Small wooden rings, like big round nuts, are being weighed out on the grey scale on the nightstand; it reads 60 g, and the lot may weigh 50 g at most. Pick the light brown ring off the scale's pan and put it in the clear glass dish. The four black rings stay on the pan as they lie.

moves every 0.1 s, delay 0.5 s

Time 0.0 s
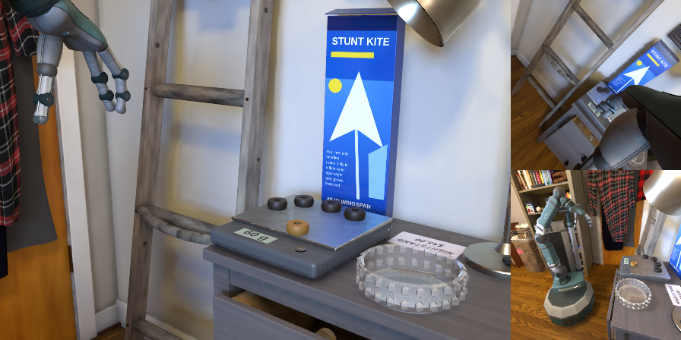C515 R446523421500600500551500586096t515488623i521606624m504606625e406539345

hold
R505502504500501500500
R512505509500502500500
R521509517499503500500
R529513523500504500500t500501500i500499500m500499500
R536516527500505500500t500504501i500498501
R539517529500505500500t500516504i500489503m500492501
R541518531500505500500t500506501i500494501m500495500
R541519531501504499500t500503500i500495500m500495500
R541520530501504499500m500496500
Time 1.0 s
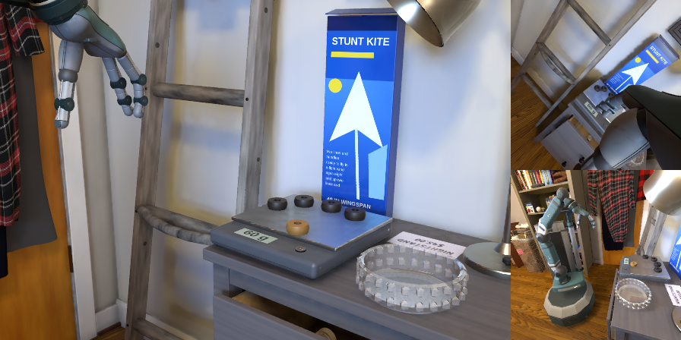C515 R454527428500600499554501584096t515488623i521605624m504606625e408538350

R540520530500503500500t500501499i500498499m500495499
R540520530500503500500t500506499i500496500m500496500
R540522530501503499500t500506499i500495500m500494500
R540523529501503499500i500495500m500495500
R540523530t500505500i500495500m500494500
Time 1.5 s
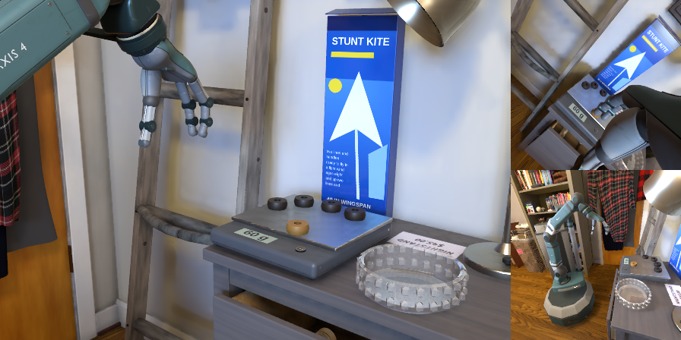C515 R476536444499600500561501579086t515497625i521596626m504599626e418538363

R538524530500502499500t500504500i500495500m500495500
R538526529t500504500i500495500m500495500
R536529527500502500500t500504500i500495500m500495500
R534531526501502500500t500504500i500496500m500495500
R529531522m500499500
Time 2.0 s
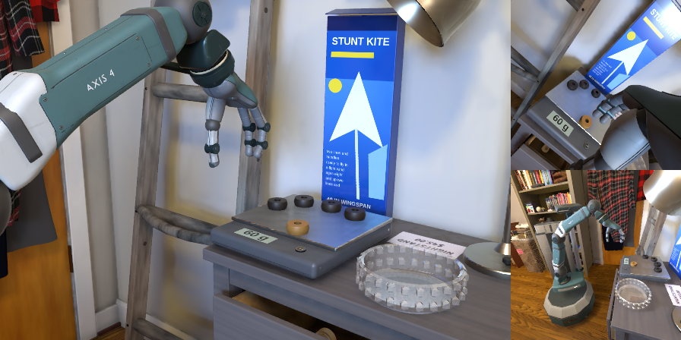C515 R497548461499600499565501576070t515504625i521589625m504590625e432542379

R523530517t500513499i500492499m500496499
R515526511t500504500i500497500m500498500
R508522505500500500500t500498500i500502500m500499500
R503514501m500501500
R501506500m500501500
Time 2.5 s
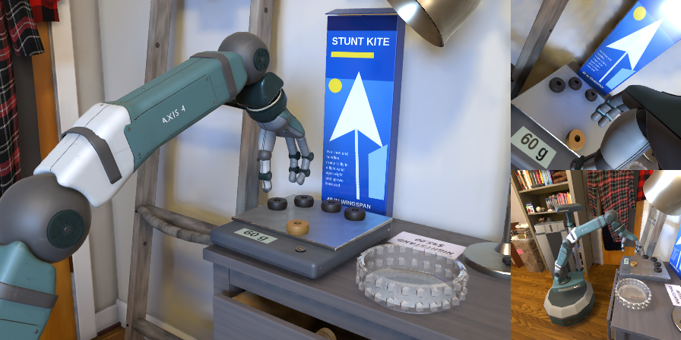C515 R516564476499600500568501574058t515510625i521583625m504583625e445551393

hold
hold
hold
hold
R499505498501501500500
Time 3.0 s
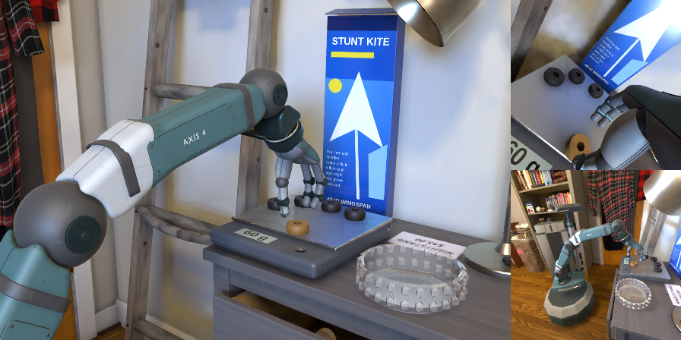C515 R520574479500600499568501574055t515512624i521582625m504582625e447552394

R499512497
R500515497
R500515499
R500512500
R500509500
R500505500
hold
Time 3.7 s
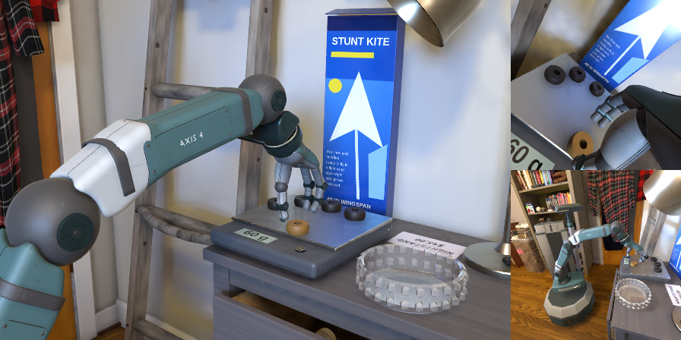C515 R520578478500600500569500573056t515512624i521582625m504582625e445550392

hold
Rt500506500i500494500m500494500
Rt500513500i500488500m500488500
Ri500488500m500488500
Rt500511500i500489500m500490500
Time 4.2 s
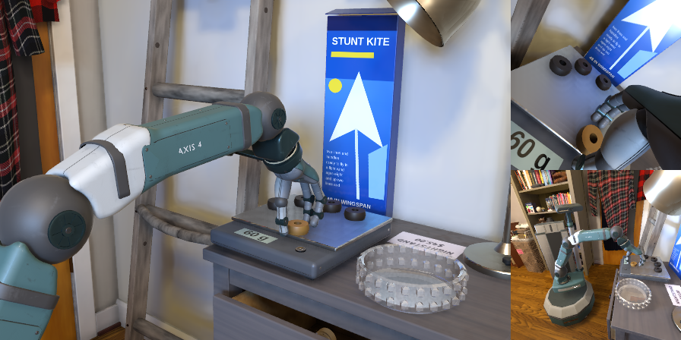C515 R520583478500600500569500573056t515512624i521582625m504582625e444549391

Rt500503500i500498500m500499500
Rt500506498i500497499m500500499
R500499499i500497499
R500495499t501508498i500493498m500496499
R501489499i500493499m500496500
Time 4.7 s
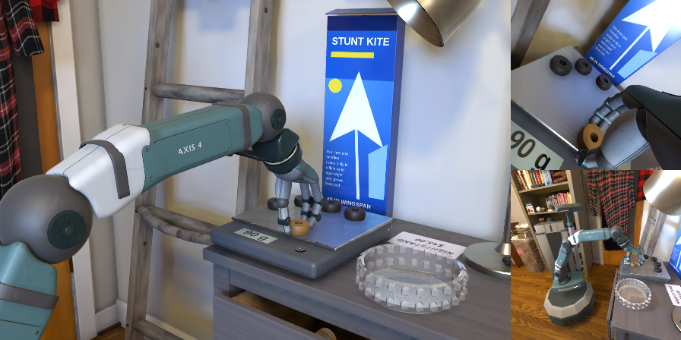C515 R520582478500600500568500573033t515523625i521571625m504570625e444549391

R502483499m500497500
R503478497500501500500
R505477494
R507479493500502500500
R505488495
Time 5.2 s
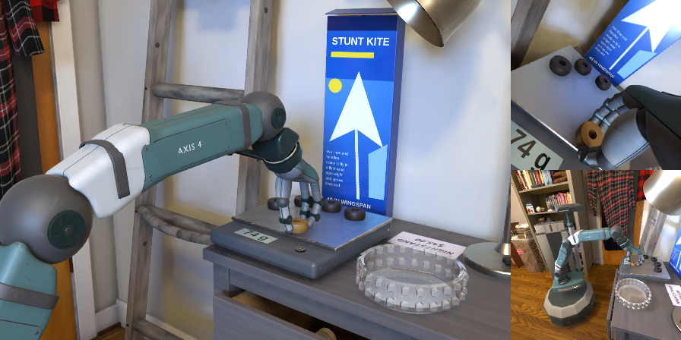C515 R520581478500600500569500573030t515525624i521570625m504569624e444549391

hold
hold
hold
R508499493500502500500
R517498485500504499500
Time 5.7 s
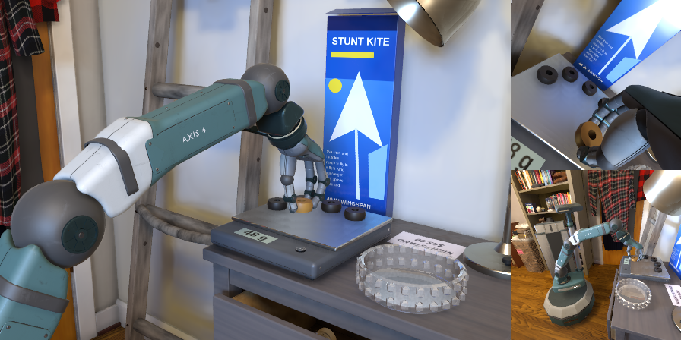C515 R522570475500600500570500571029t515524624i522570626m504568625e448552393

R527498476500506499500
R533498470500508500500
R538499465500509500500
R541500462500510500500
R542502461500510500500
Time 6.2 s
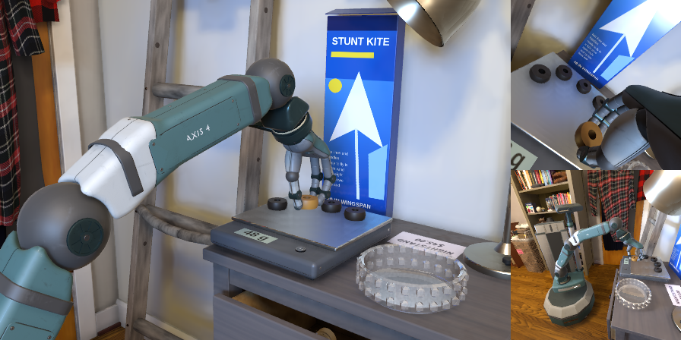C515 R526570472500600500572500569029t515524624i522570626m504568625e449552392

R541507462500509500500
R537515465500508500500
R533522469500507500500
R523529478500505500500
R512532488
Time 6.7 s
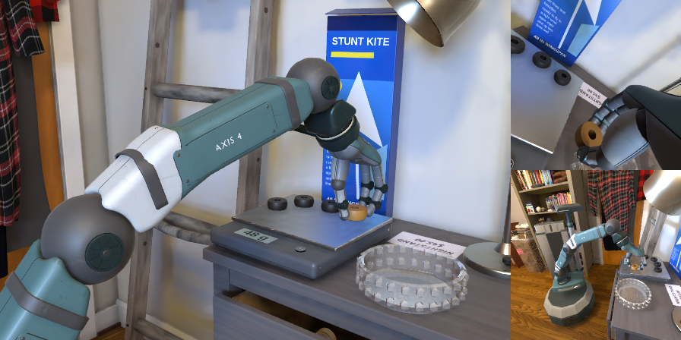C515 R546569454500600501583500556029t515524624i522570626m504568625e458556389

R505530494500501499500
R503525497
R501518498
R500513499
R500506500
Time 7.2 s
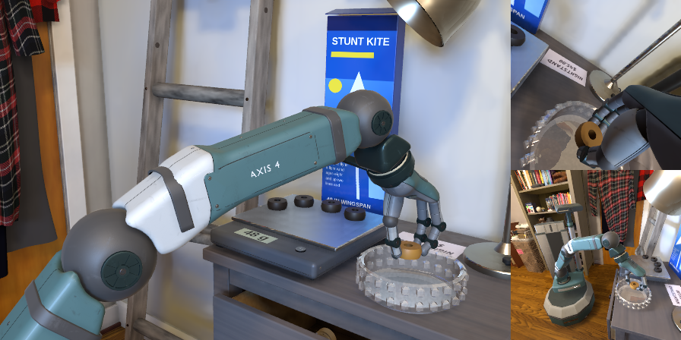C515 R560582441500600500589500546029t515524624i522570626m504568625e461556384

R500502500
R500501500
hold
Rt501505499i499495499m500499500
Rt500502500i500498500
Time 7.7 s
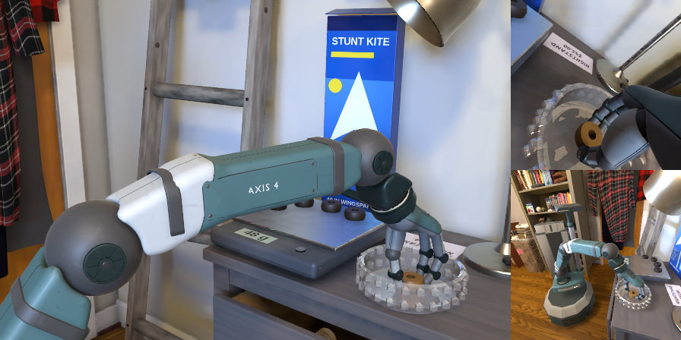C515 R561591440501600500589499546029t515524624i522570625m504568625e459554383

Rt500499500i500501500m500501500
Rt500497500i500503500m500503500
Rt500495500i500505500m500506500
Rt500491500i500509500m500509500
Rt500490500i500509500
Rt500492500i499507499
Rt500495500
Ri500501500
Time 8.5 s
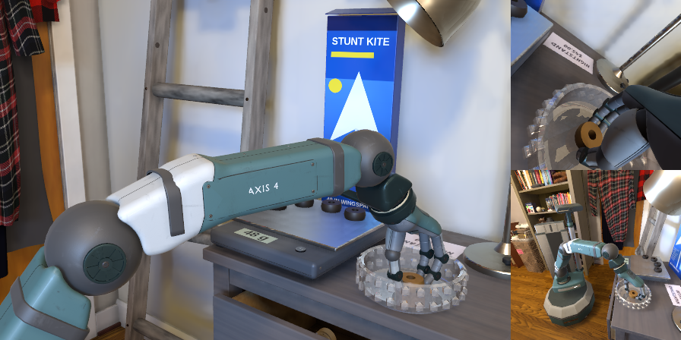C515 R561591440501600500589499546035t515522624i522572626m504571625e459554383

R500499500t501495500m500503500
R500492500m500504500
R500483500t500496500i500503500m500506500
R498472499499500501500t499500500m500504500
R496463498t500497500i500506500m500506500
R493458496500500500500t500486500i500516500m500517500
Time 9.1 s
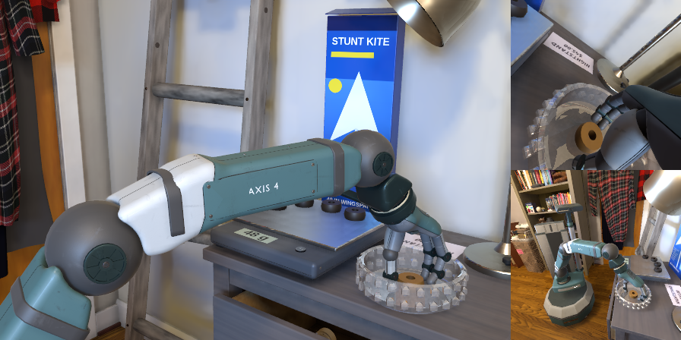C515 R561591440500600500589500546053t515512624i521582625m504578625e459554383

R489457494t500481499i500521499m500520500
R487465493m500516500
R488476493t500492499
R492487495
hold
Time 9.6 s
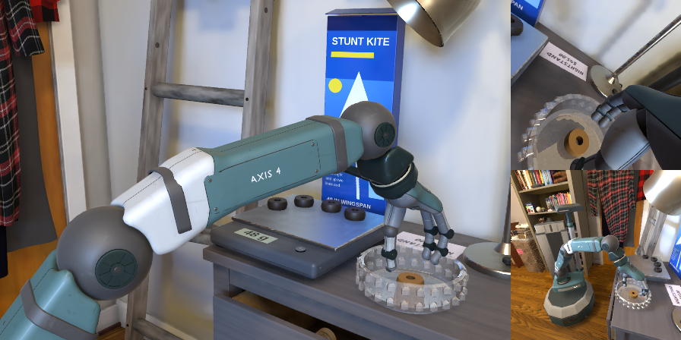C515 R560578440499600500589501546066t515506624i521587625m504587625e463557385

hold
R500500500
hold
hold
hold
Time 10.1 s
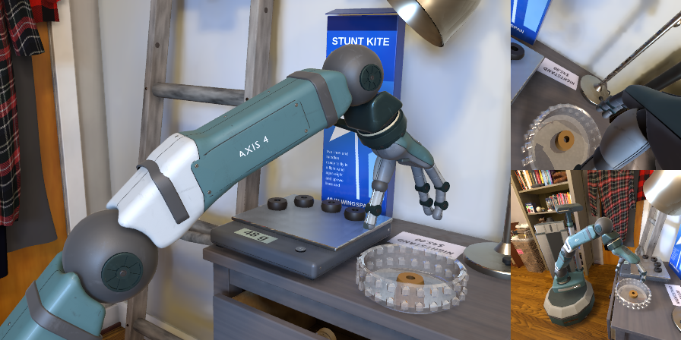C515 R554564437500600500589500546096t515487623i521606624m504606625e463557385

hold
hold
hold
hold
hold
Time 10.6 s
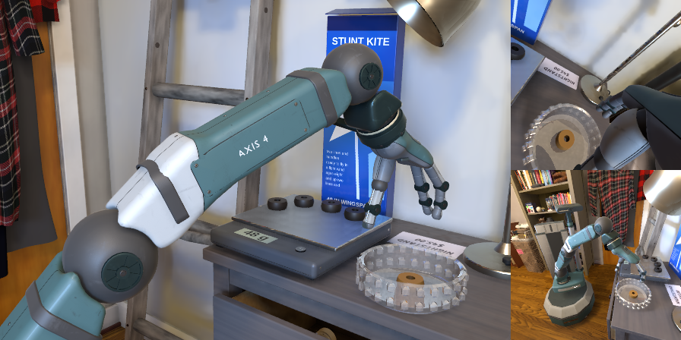C515 R554564437500600500589500546096t515487623i521606624m504606625e463557385

hold
hold
hold
hold
hold
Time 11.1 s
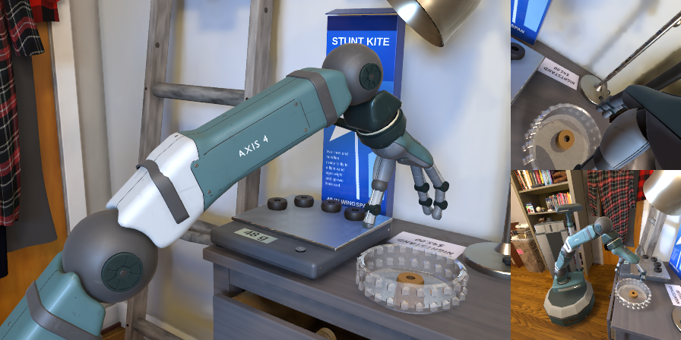C515 R554564437500600500589500546096t515487623i521606624m504606625e463557385

done
